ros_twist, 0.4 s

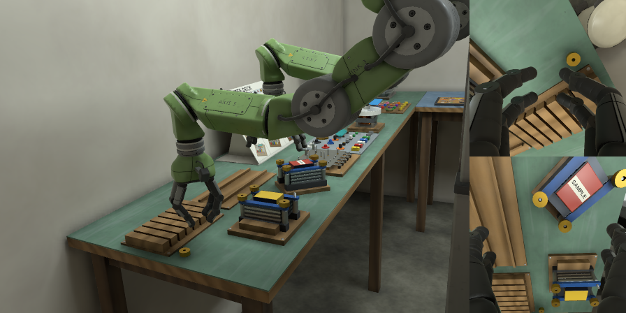R 416 -198 150, 0 0 -100, -100 0 0, 126, tips 18 -80 143, 18 80 143, -18 80 143, -18 -80 143. L 439 174 81, 1 -2 -100, 62 79 -1, 27, tips 19 21 147, 18 -21 147, -18 -21 146, -18 21 146. Base. Camera -89 858 464, 50 -82 -28, -86 -50 -7

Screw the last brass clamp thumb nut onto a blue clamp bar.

right_twist: {linear: {x: 0.001, y: 0.001, z: 0.000}, angular: {x: 0.00, y: 0.00, z: 0.00}}
right_gripper: {position: 0.126}
right_thumb: {thumb_x: 0.000, thumb_y: 0.000, thumb_z: 0.000}
right_index: {index_x: 0.000, index_y: 0.000, index_z: 0.000}
right_middle: {middle_x: 0.000, middle_y: 0.000, middle_z: 0.000}
right_ring: {ring_x: 0.000, ring_y: 0.000, ring_z: 0.000}
left_twist: {linear: {x: 0.029, y: 0.103, z: -0.065}, angular: {x: 0.02, y: 0.04, z: 1.42}}
left_gripper: {position: 0.027}
left_thumb: {thumb_x: 0.000, thumb_y: 0.000, thumb_z: 0.000}
left_index: {index_x: 0.000, index_y: 0.000, index_z: 0.000}
left_middle: {middle_x: 0.000, middle_y: 0.000, middle_z: 0.000}
left_ring: {ring_x: 0.000, ring_y: 0.000, ring_z: 0.000}
cmd_vel: {linear: {x: 0.000, y: 0.000}, angular: {z: 0.000}}
